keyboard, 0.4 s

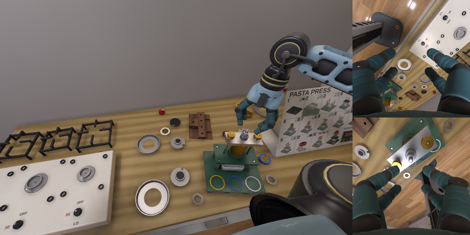R 235 362 326, -7 99 -8, 77 0 -64, 36, tips 19 -26 131, 19 26 132, -19 26 131, -19 -26 131. L -331 244 25, 0 100 0, -74 0 67, 49, tips 19 33 131, 19 -33 131, -19 -33 131, -19 33 131. Base. Head -29 46. Camera 668, 0 72 70, 100 0 0

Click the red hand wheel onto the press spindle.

R> a2 r1 s1 L> a2 f1 s1 B -11 -23 0.6
